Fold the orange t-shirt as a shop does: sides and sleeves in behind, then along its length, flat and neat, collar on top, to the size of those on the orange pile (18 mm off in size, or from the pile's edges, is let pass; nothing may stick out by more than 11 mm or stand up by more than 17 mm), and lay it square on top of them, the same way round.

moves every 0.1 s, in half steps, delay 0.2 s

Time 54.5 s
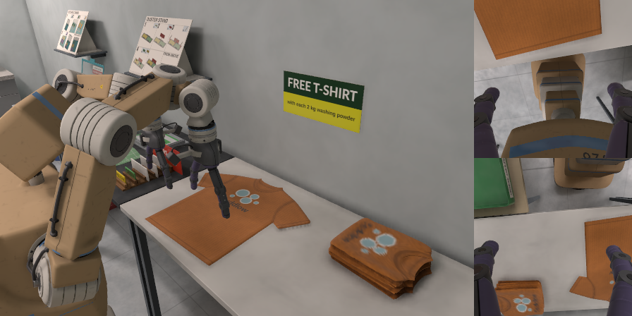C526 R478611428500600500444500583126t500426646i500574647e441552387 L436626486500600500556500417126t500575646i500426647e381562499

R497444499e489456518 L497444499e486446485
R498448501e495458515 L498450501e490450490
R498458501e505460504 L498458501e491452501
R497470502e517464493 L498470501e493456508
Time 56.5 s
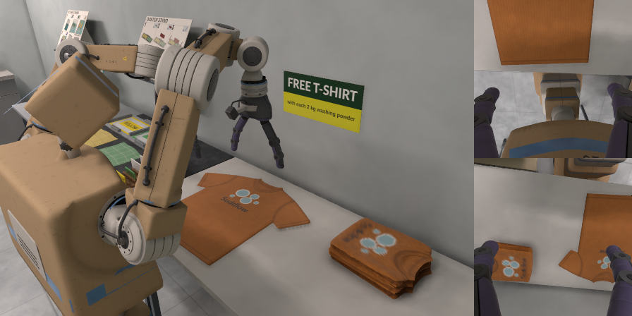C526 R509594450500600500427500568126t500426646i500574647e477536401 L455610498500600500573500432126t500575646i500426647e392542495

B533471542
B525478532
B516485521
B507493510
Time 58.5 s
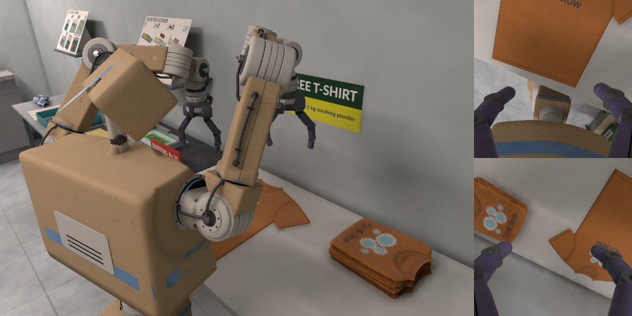C526 R530601476507600502407506535093t500443646i500553647e511537418 L465615507497600500594502465093t500557646i500447647e408544499

R501522518502474492500t500508500i500488500 L492518493499474503500t500492500i500511500
R502522520502472492500t500508500i500488500 L493518492499472503500t500492500i500512500
R501524522502472492500t500508500i500489500e522514515 L491520492499472503500t500492500i500511500
R501526522502472492500t500508500i500495500 L491520492499472503500t500492500i500505500
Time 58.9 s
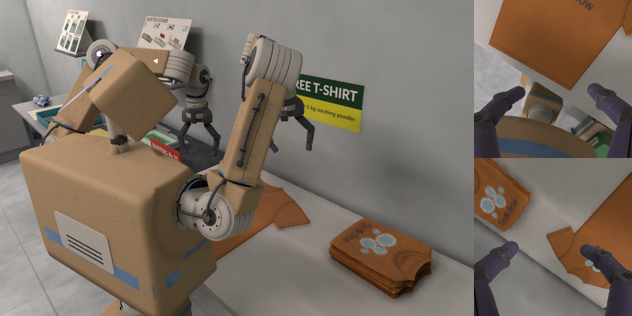C526 R531606480512599504402511517071t500451646i500539647e514538419 L464619506496600498598504483073t500549646i500460647e408546502

R503526521502472492500t500508500i500496500 L492520491499472503500t500492500i500505500
R501524522504470491500t500511500e521516516 L492520491499470503500t500489500e503508510
R502526524503470489500t500503500i500492499e522518517 L491522492499468503500t500498500i500507499
R502526524503470489500t500512498i500479495e521520520 L492522491499470503500t500488497i500520494
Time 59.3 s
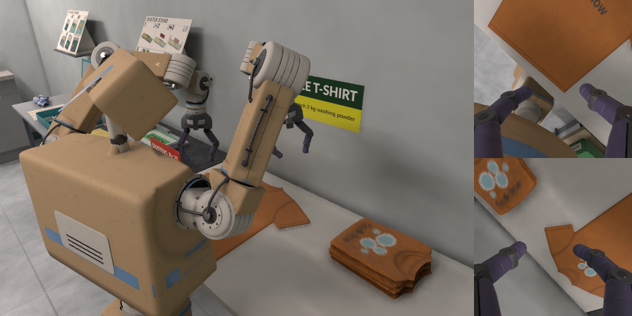C526 R533612485517598508402517497054t500461646i500532647e517540422 L463624504494600497600506504055t500539646i500468647e410548506

R502528527501468490500t500504499i500496499e521520520 L492522491499470503500t500496499i500504499
R501528525502468492500t500503500i500506501 L492524491500468504500t500486497i500512496
R501528525503468489500i500512502 L492522491499468503500t500501501i500489503e506514515
R502528527503468489500e517520518 L493524488499468503500e502510511
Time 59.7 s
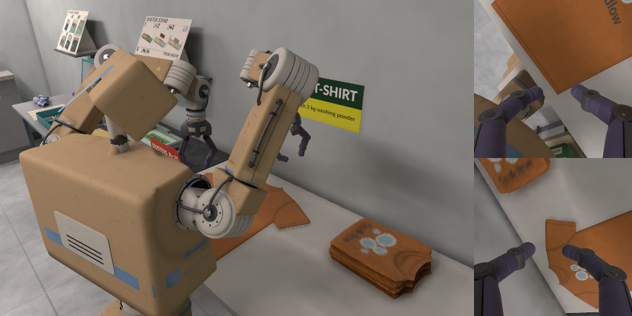C526 R534618491521597513406524475033t500471645i500520645e522544425 L462629503493600495596509526034t500530645i500480644e410550509

R502530527503468489500e522524522 L491524489499466503500
R501530530503468489500e520522518 L492524491499466503500
R501530530503466489500 L492522491499466503500
R500528528503466489500 L494524490499466503500
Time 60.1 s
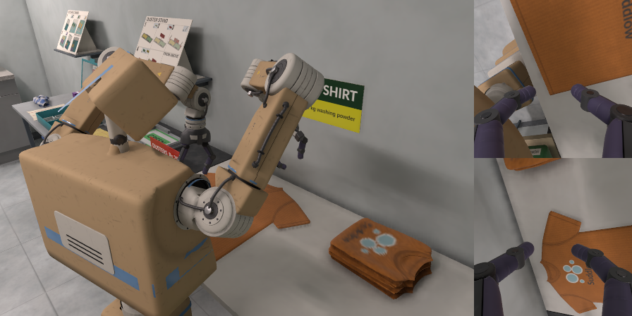C526 R535625497525595520417531455045t500469646i500530646e525547428 L461634501492599493587511549043t500530646i500471647e411553512

R500528528503466489500 L493524488500466504500
R500530528503466489500 L493524488500466504500
R501530530501468490500 L494524490499468503500
R499530531499468487500e508528530 L494524490500468504500
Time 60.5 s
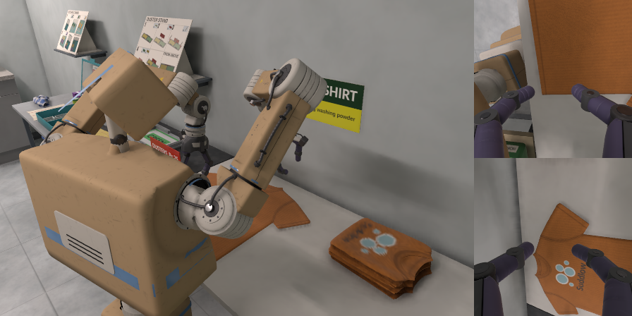C526 R535632503526593528433538436045t500469646i500531646e528551432 L460640499491599491571513569044t500530646i500470647e412557517

R498530532496468481500e497528539 L493524488503466505500e511516503
R498530532494470478500 L493524488504466507500e511508496
R498528532494470478500 L493524488504468507500e512512497
R498528532494470478500e485526541 L495524487502466508500e515518503
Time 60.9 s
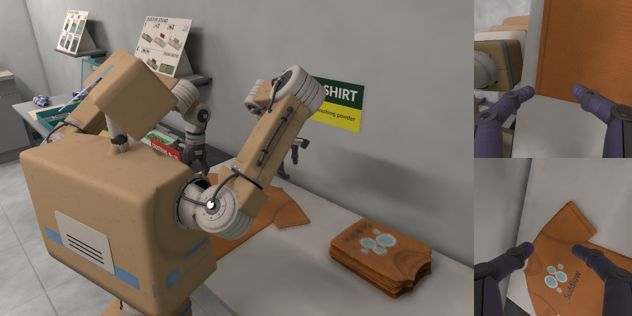C526 R536639510529590532454542422045t500469646i500531646e528555437 L459646496490599489552514584044t500530646i500470647e414562519

R498532532494470478500e490534543 L496524486501466506500
R496530533494472478500e486534540 L497524488503468505500
R496530533494472478500e485536539 L496524486504468507500
R496528533492470479500e489538537 L496524486504468507500
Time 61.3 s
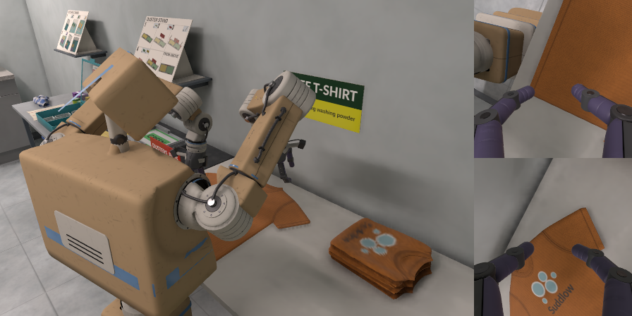C526 R536646518536587534479543412045t500469646i500531646e525560445 L459651494487598488529515595044t500530646i500470647e417565519

R496528533492470479500e492540535 L496522486504468507500
R496528533495472480500e493542532 L498522485501468506500
R495528531495472480500e495544528 L498522485501468506500
R493528532495472480500e493544527 L498522485503470505500
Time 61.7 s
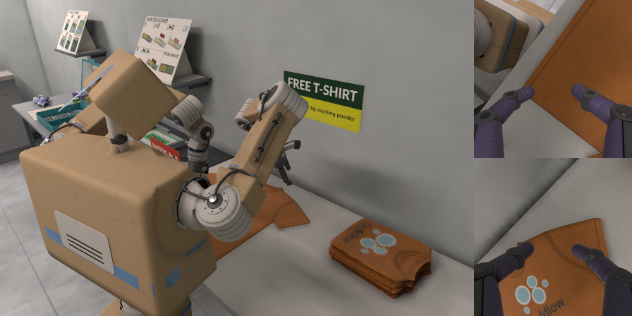C526 R536652525541583537504539408045t500469646i500531646e522567453 L458656491485598488506513599044t500530646i500470647e420569520

R494528534495472480500e492544526 L498522485504470507500e514516496
R496526533495474480500e492544523 L498522485504470507500e512510493
R495524531494474482500e491544521 L498520485503472505500e511512496
R495524531494474482500e492542518 L498520485503472505500e510520501
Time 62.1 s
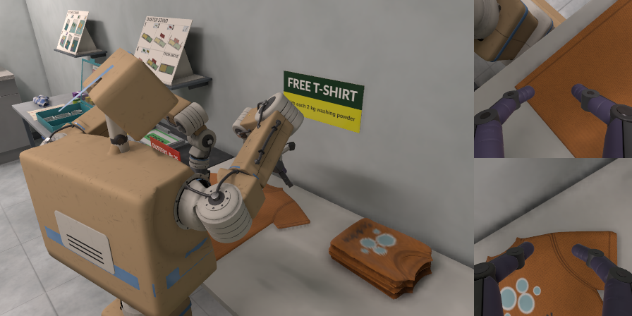C526 R535658532545579542528532410045t500469646i500531646e521576458 L458662488483598486483511598044t500531646i500470647e423574520

R494524529496476481500e488536519 L499520487503472505500e510522501
R494524529496476481500e487536517 L499518487501474506500
R494522529494476482500e492542514 L499518487501474506500
R494522529495476484500e494542513 L499518487503474505500
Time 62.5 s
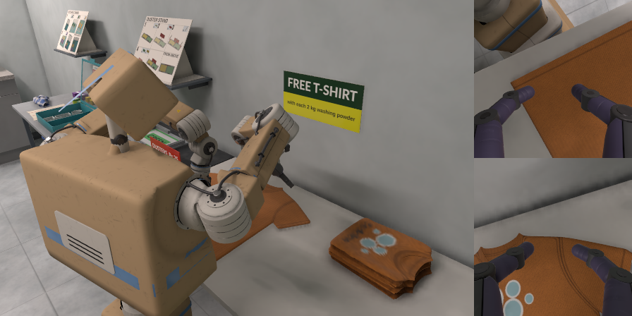C526 R535664539547575546547523415045t500469646i500531646e519584462 L459666486481597485463507592044t500531646i500470647e425577519

R494522526495478484500e492538509 L499518487502476503500
R495520524495480484500e492538507 L499516487502478503500
R493520525496480486500e492538509 L499514487502478503500
R495518524496480486500e490532506 L500514488503478505500
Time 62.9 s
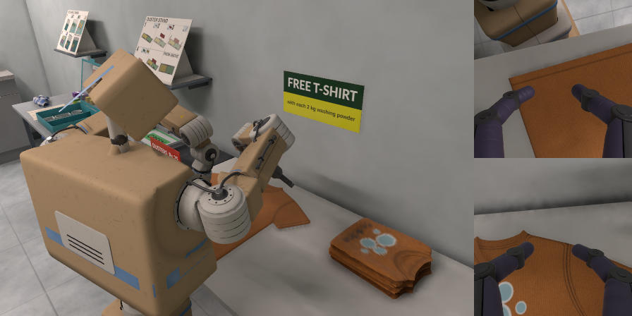C526 R534669546547572551563513423045t500469646i500531646e517591465 L459671483481597482446505584044t500531646i500470647e427582519

R494518522497480488500e492530507 L500514488503480505500
R494514522497482488500e494532506 L500514488502480503500
R495514519497484488500e496532505 L498512489501482502500
L499504494501490502500
